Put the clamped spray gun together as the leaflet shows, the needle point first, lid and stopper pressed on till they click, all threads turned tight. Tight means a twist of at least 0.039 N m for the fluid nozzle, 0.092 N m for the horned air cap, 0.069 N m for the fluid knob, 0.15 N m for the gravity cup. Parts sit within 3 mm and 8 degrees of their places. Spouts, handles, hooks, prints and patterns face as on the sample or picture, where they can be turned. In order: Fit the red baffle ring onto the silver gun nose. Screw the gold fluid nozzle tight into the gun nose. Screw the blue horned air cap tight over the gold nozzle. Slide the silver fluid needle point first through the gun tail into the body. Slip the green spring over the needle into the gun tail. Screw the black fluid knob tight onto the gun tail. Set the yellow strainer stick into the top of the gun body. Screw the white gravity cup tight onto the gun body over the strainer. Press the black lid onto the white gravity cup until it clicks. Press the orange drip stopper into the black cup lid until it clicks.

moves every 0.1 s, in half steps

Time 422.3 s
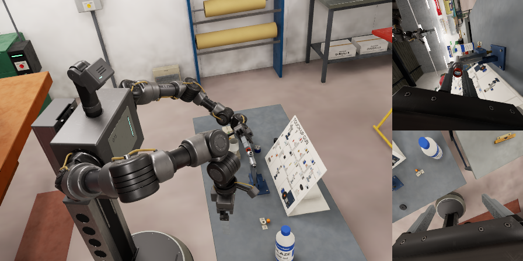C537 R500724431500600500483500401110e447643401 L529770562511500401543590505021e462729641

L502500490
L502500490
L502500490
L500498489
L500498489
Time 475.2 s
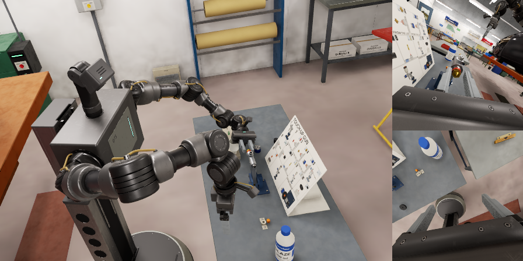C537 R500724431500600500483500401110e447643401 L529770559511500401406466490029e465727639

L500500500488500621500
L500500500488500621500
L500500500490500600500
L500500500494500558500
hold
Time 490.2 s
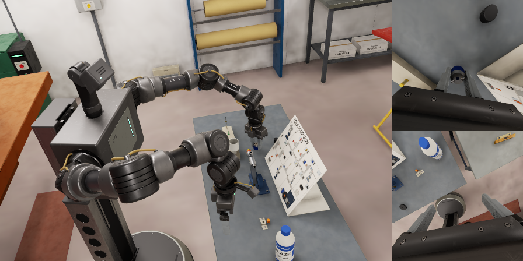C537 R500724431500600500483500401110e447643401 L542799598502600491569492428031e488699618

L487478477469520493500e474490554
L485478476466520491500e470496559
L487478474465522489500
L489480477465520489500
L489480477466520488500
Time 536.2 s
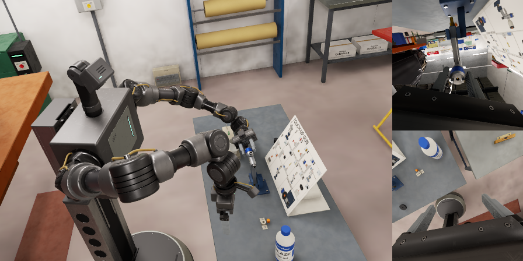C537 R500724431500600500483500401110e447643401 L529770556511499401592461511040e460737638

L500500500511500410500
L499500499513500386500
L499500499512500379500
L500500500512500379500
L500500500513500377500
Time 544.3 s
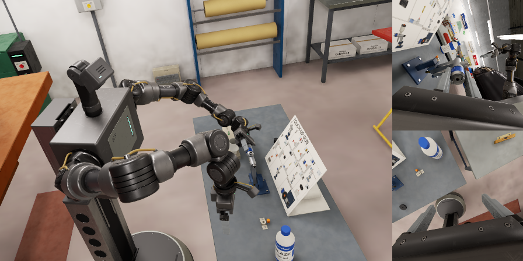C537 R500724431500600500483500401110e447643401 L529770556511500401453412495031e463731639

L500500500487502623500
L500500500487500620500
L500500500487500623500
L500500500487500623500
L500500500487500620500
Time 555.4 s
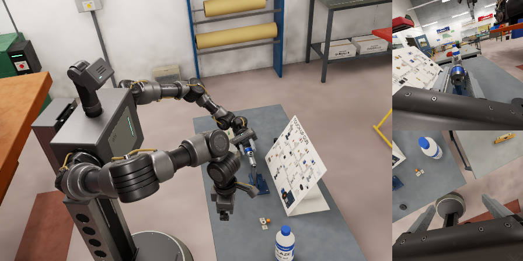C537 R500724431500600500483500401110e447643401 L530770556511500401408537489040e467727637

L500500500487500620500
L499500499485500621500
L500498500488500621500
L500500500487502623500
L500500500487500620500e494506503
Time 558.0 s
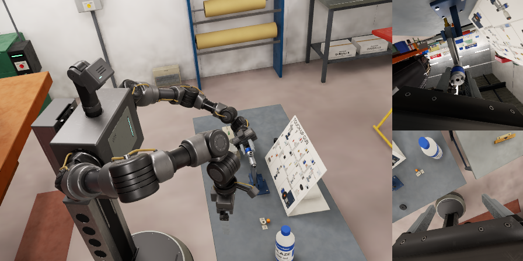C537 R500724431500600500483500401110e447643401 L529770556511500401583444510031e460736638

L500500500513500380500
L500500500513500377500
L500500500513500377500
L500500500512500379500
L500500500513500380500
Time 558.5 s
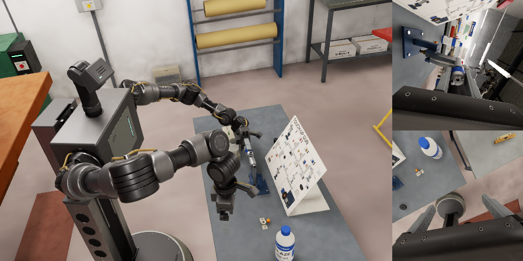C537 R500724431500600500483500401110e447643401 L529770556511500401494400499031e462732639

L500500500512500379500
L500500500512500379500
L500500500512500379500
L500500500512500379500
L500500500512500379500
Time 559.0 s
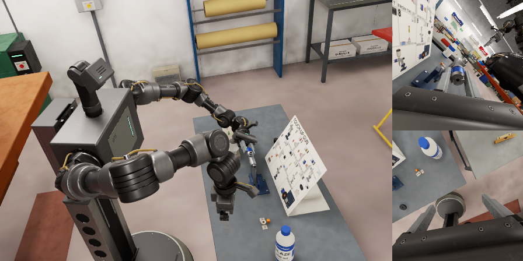C537 R500724431500600500483500401110e447643401 L529770556511500401411455490031e465729639

L500500500512500379500
L500500500513500377500
L500500500513500377500e520490484
L500500500512500382500
L500500500512500387500
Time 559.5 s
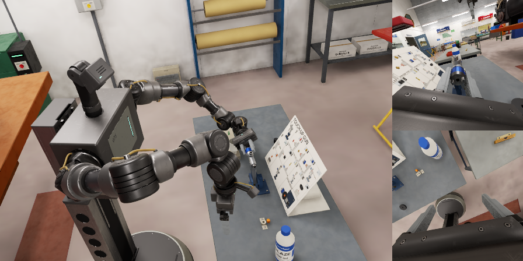C537 R500724431500600500483500401110e447643401 L529770556511500401417555491031e469726635

L500500500510500411500
L500500500504500452500
hold
hold
hold
L500500500500500500510
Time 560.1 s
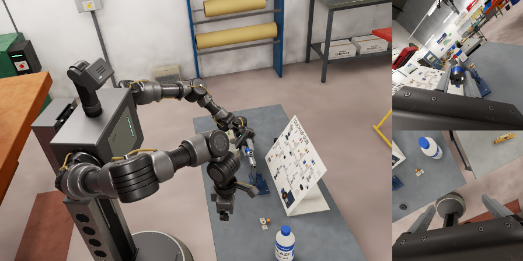C537 R500724431500600500483500401110e447643401 L530770556511500401445583494031e471726634

L500500500500500500509
hold
hold
L500498500496500525500
L499498501492500571500
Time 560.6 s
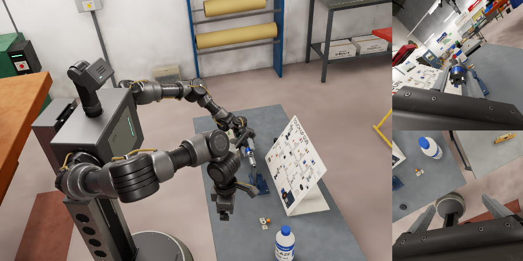C537 R500724431500600500483500401110e447643401 L530770556511500401436577493040e470726634

L499500501487500606500
L497500500487500620500
L499500499488502621500
L500498500488500621500
L500500500487500620500
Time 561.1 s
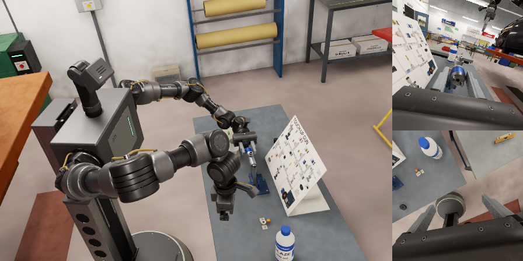C537 R500724431500600500483500401110e447643401 L529770556511500401402485489040e467728637

L500500500487500623500
L500500500485500621500
L500498500488500621500
L499500501488500621500
L501498501487500620500
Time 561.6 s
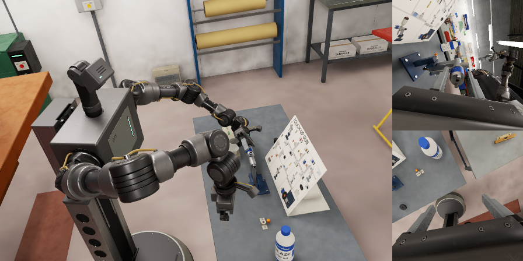C537 R500724431500600500483500401110e447643401 L529770556511500401464407496040e463731639

L500502500487500620500
L500500500487502620500
L500500500488502621500
L500500500488500621500
L500500500488500618500
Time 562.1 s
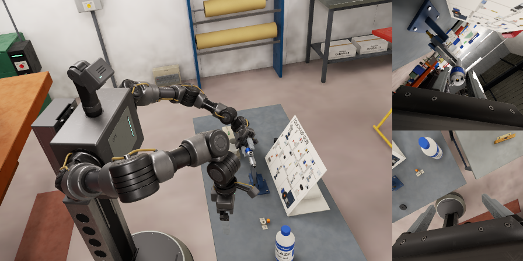C537 R500724431500600500483500401110e447643401 L530770556511500401561421507040e461734639

L497498500487500614500
L500500500490500589500
L500500500494500547500
L500500500
hold
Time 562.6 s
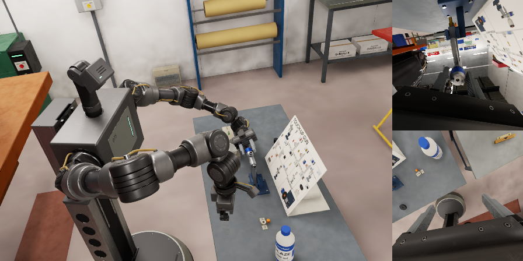C537 R500724431500600500483500401110e447643401 L529770556511499401592462511040e460737638

L500498500501500499485
hold
hold
hold
L500500500502500473500
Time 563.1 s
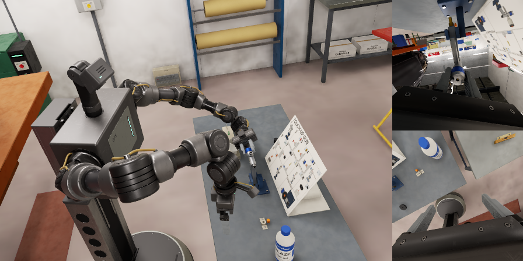C537 R500724431500600500483500401110e447643401 L529770556511500401591460510031e460737638

L500500500508500429493
L500500500512500396504
L500500500512500382500
L500500500513500380500
L500500500513500377500
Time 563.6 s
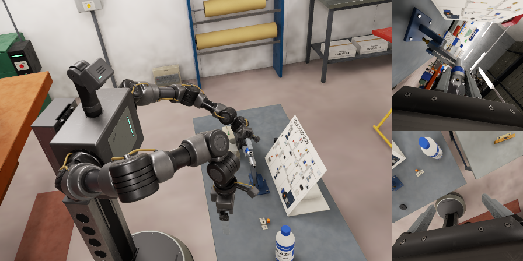C537 R500724431500600500483500401110e447643401 L529770556511500401525403503031e461734639

L500500500513500377500e513480502
L500500500512500379500
L500500500512500379500
L500500500512500379500
L500500500512500379500
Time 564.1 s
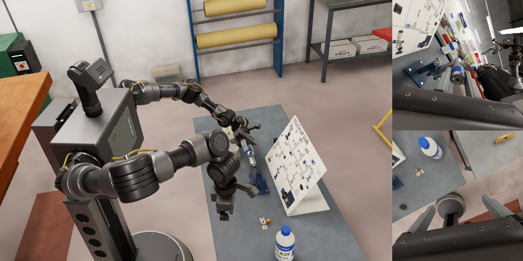C537 R500724431500600500483500401110e447643401 L529770556511500401429430492031e464730639

L500500500512500379500
L500500500512500379500
L500500500512500379500
L500500500513500380500
L500500500513500380500
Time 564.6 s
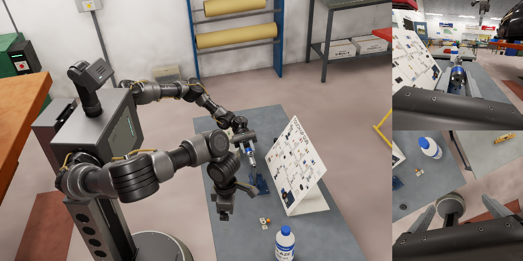C537 R500724431500600500483500401110e447643401 L529770556511500401404526489031e467727637

L500500500512500382500
L500500500512500384500
L500500500510500411500
L500500500506500453500
hold
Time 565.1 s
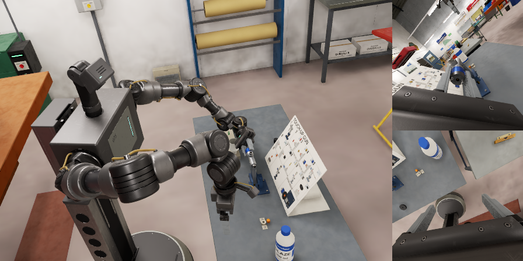C537 R500724431500600500483500401110e447643401 L529770556511500401445583494031e470726635

hold
hold
L500500500500500500510
L500500500500500500509
hold
hold
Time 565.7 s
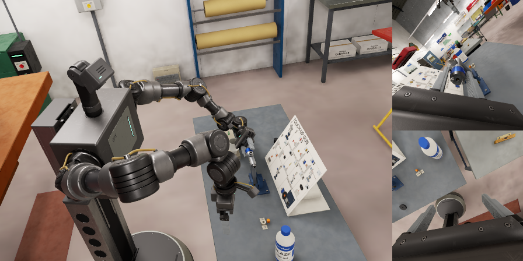C537 R500724431500600500483500401110e447643401 L529770556511500401445583494040e470726635

L500500500496500525500
L500500500491500569500
L500500500488500604500
L499500499487500620500
L499500501488500621500
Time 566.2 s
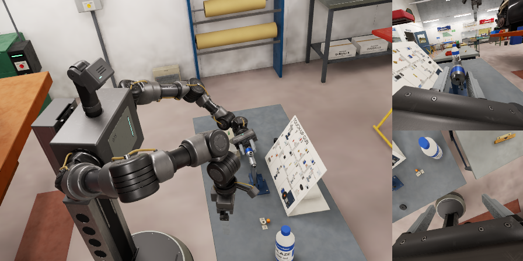C537 R500724431500600500483500401110e447643401 L529770556511499401404527489040e468727636

L499500501487500623500
L500498500487502623500
L500498500487502620500
L500498500487500620500
L499500501488500621500
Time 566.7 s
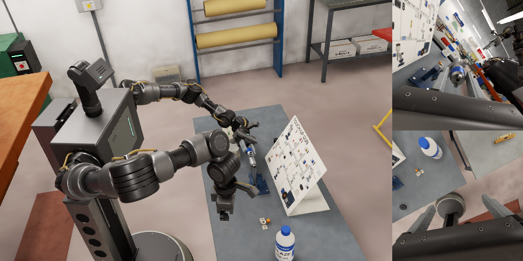C537 R500724431500600500483500401110e447643401 L529770556511499401429430493040e464730639

L500500500488500621500
L500500500487500620500e493506501
L500500500487500620500
L500500500487500620500
L500500500487500623500
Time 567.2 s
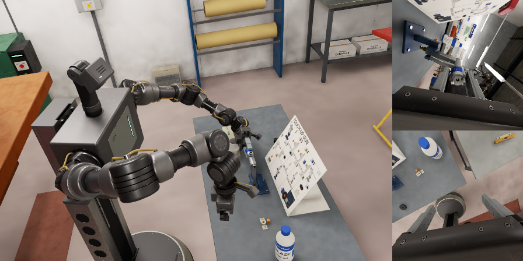C537 R500724431500600500483500401110e447643401 L530770556511499401525403503040e462732639

L500500500487502623500
L500498500488502618500
L500500500488502613500
L499500499492500587500
L500500500494500547500
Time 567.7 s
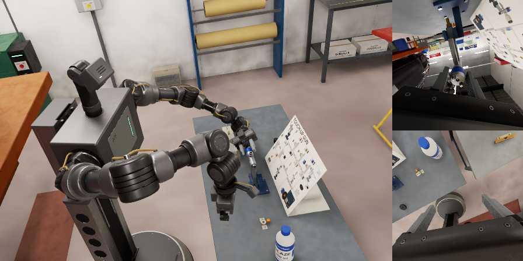C537 R500724431500600500483500401110e447643401 L529770556511500401591459510040e460736638

L500498500
hold
L500500500500500500485
hold
hold
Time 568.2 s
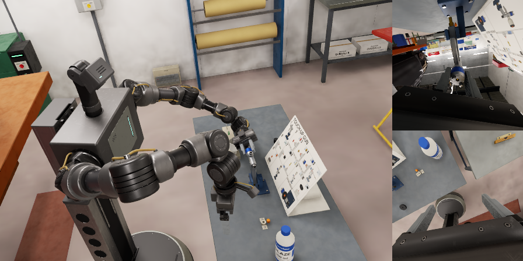C537 R500724431500600500483500401110e447643401 L529770556511499401592462510031e460736638

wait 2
L500498500501500499493
L500498500504500475504
L500498500508500429500
L500498500510500394500
L500498500513500380500
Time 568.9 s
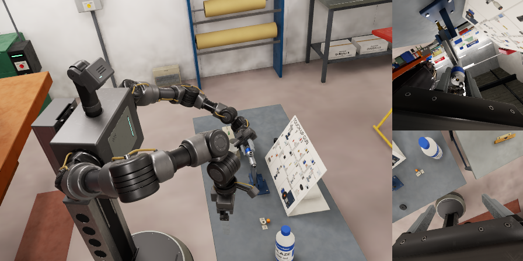C537 R500724431500600500483500401110e447643401 L530770556511500401570429508031e461735638

L500500500513500377500
L500500500512500379500
L500500500513498380500
L500500500512498379500
L500500500512500379500
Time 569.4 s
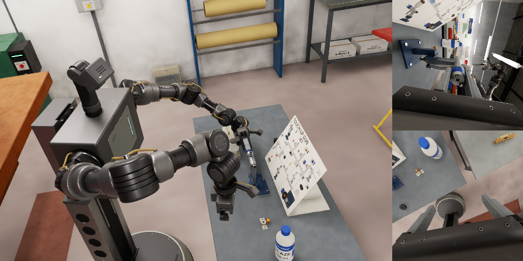C537 R500724431500600500483500401110e447643401 L530770556511500401473404497031e463731639

L499500499512500379500
L500500500513500380500
L500500500513500380500
L500502500512500379500
L500502500513500377500
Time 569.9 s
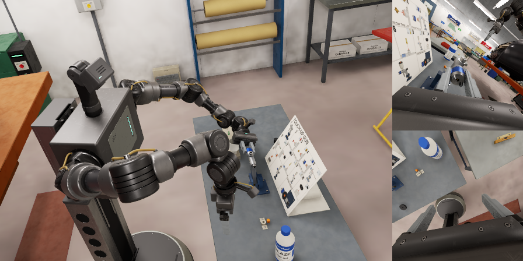C537 R500724431500600500483500401110e447643401 L529770556511500401404475489031e466728638

L500502500513500377500
L500502500513500377500
L500502500513500383500
L500502500512500387500
L500502500510500411500e517494484
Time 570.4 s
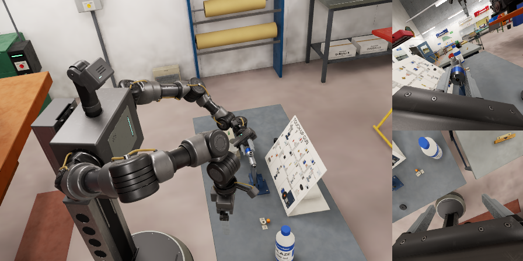C537 R500724431500600500483500401110e447643401 L529770556511500401429570492031e469726635

L500502500506500453500
hold
hold
L501500501499500501510
L501500501500500500509
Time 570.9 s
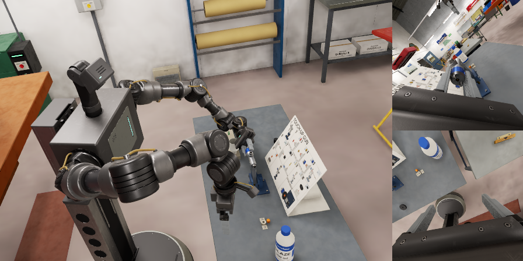C537 R500724431500600500483500401110e447643401 L529770556511499401445583494031e471726634

hold
L500500500
L499500499498500510500
L499500499496500548500
L500500500490500589500
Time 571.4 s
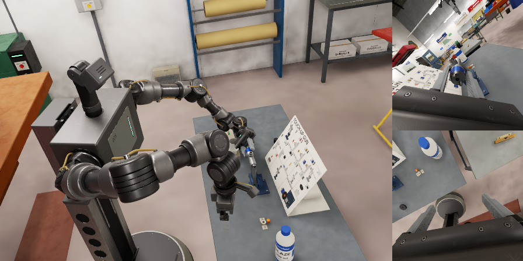C537 R500724431500600500483500401110e447643401 L529770556511500401436577493040e470726634

L500500500488500616500
L499500499487500620500
L500498500487500620500
L499500501487500623500
L500498500487500623500
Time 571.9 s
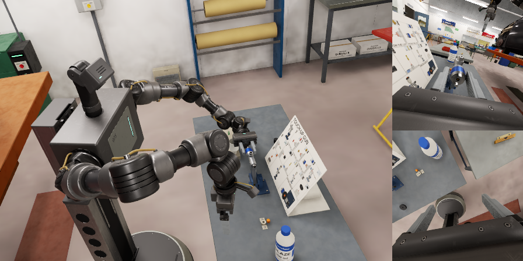C537 R500724431500600500483500401110e447643401 L529770556511500401402485489040e466728638

L500498500487500623500
L500500500487500620500
L499500501487500620500
L500500500488500621500
L500500500488502621500
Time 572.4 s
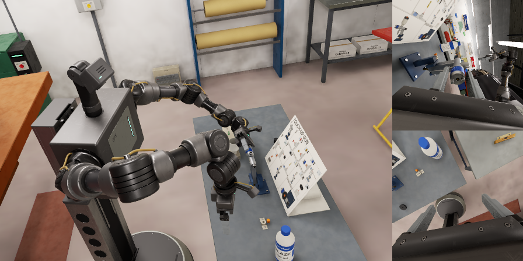C537 R500724431500600500483500401110e447643401 L529770556511500401464407496040e463731639

L500500500487502620500
L500500500487500620500
L500500500488500621500
L500498500487500620500
L499500501488500621500
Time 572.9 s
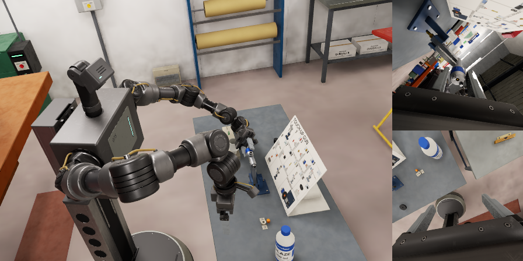C537 R500724431500600500483500401110e447643401 L529770556511500401562422507040e460735639

L500500500488500613500
L500500500492500576500
hold
hold
L500498500500500500485
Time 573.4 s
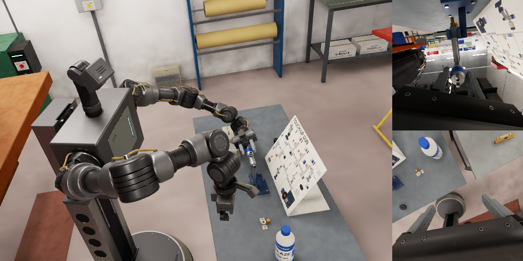C537 R500724431500600500483500401110e447643401 L529770556511500401593466511040e460737638

hold
hold
hold
L500500500500500492500
L500500500506500453493
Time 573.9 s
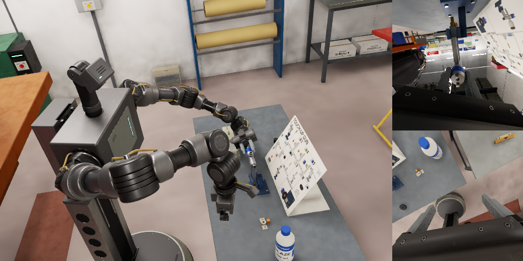C537 R500724431500600500483500401110e447643401 L529770556512500401593464511030e459737638

L500500500510500411504
L500500500513500386500
L500500500513500380500
L500500500512500382500
L500500500513500380500
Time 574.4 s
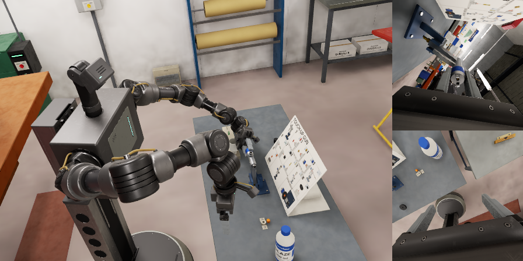C537 R500724431500600500483500401110e447643401 L529770556511500401530405504030e461734639

L500500500513500380500
L500500500512500379500e514482498
L500500500513500380500
L500500500512500382500
L500500500512500382500
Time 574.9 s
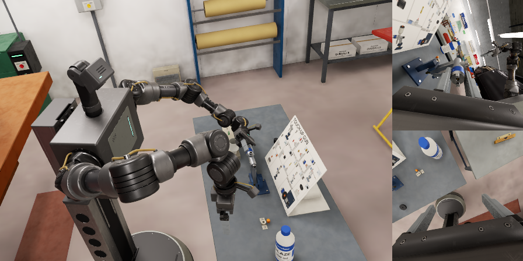C537 R500724431500600500483500401110e447643401 L529770556511500401434425493030e464730639

L500500500512500384500
L500500500511500401500
L500500500508500421500
L500500500508500435500
L500500500506500442500
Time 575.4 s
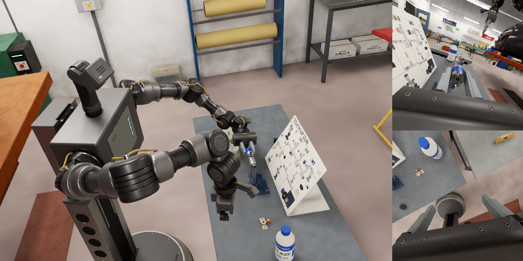C537 R500724431500600500483500401110e447643401 L529770556511500401401495489030e466728637

L500500500506500445500
L500500500506500445500
L500500500506500445500
L500500500506500448500
L500500500504500466500
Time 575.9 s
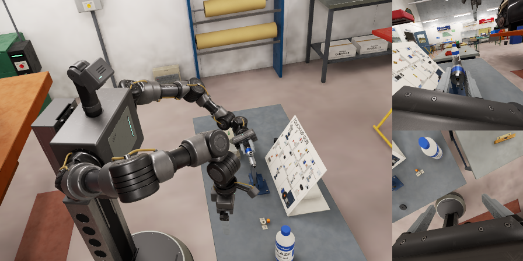C537 R500724431500600500483500401110e447643401 L529770556511500401409541490030e468727636

L500500500502500484500
hold
hold
L500500500500500500510
hold
hold
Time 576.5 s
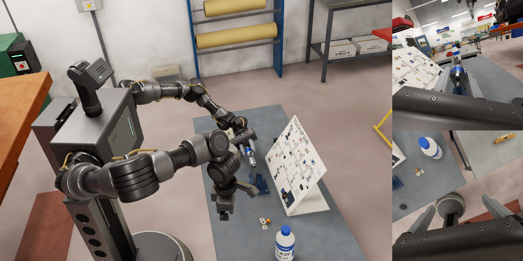C537 R500724431500600500483500401110e447643401 L529770556511500401412547490041e468727636

hold
hold
L500500503498500510500
L498500507498500518500
L498500513498500524500
L497498520496500525500
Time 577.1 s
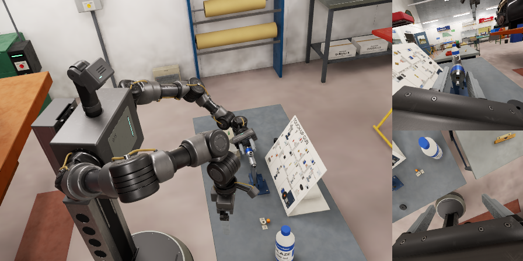C537 R500724431500600500483500401110e447643401 L529770557511500401408538490040e468727637

L496498525496500525500
L495500532498500524500
L496500539500500517500
L494498544500500508500
L495488532500500500500
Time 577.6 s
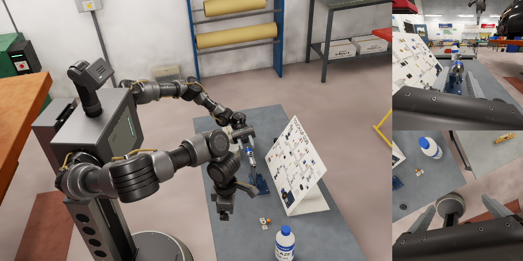C537 R500724431500600500483500401110e447643401 L528770566511500401403522489040e464727640

L495474518499500493500
L497456508500500486500
L496442504502500479500
L499432501502500476500
L500432497502500476500
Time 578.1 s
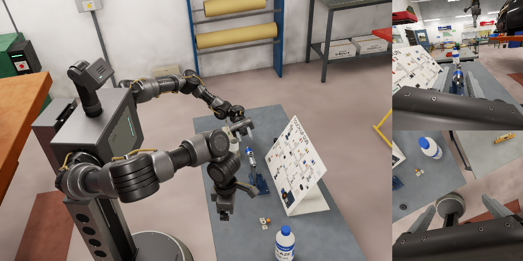C537 R500724431500600500483500401110e447643401 L528759568511500401407534489040e463718646

L502440496503500477500
L503452497502500482500
L502466496502502487500
L502476496500500492500
hold
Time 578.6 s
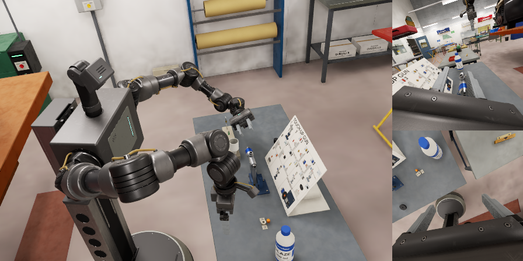C537 R500724431500600500483500401110e447643401 L528748567511500401412547490040e462711649

hold
hold
L500500500
B500500504
B500500510
B500500518
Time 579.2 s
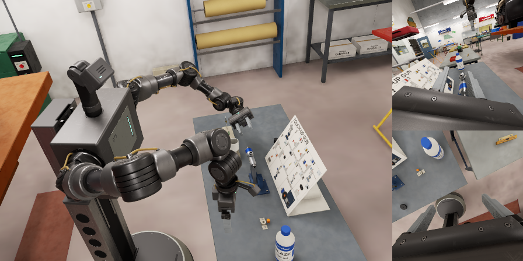C537 R501724433500600500485500401110e448643402 L527748570513499401413547488040e461710650

B500500525
L498500504 B500500533
R500500503 B500500539
B500500546
B500500551
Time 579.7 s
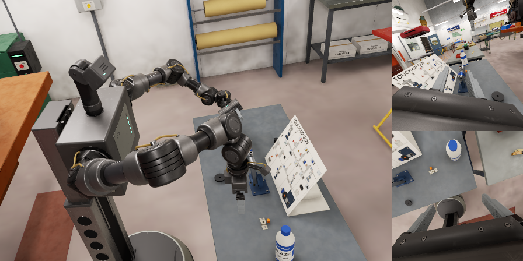C537 R512724452500600500499500400110e462643412 L518748591527499404415547476040e443710660

R501498501 B500500558
B500500562
L499500501 B500500568
R499500501 B500500571
R499500501 B500500575
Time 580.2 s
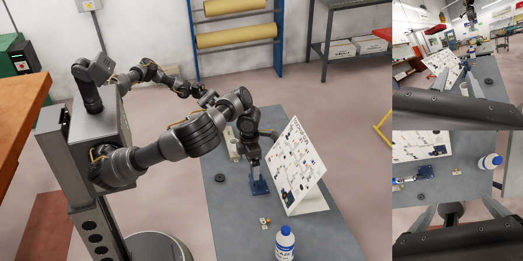C537 R524724488500600500524500403110e485643437 L496748624550499413424547456040e407710673

B500500578
L499500501 B500500580
B500500583
B500500584
B500500586
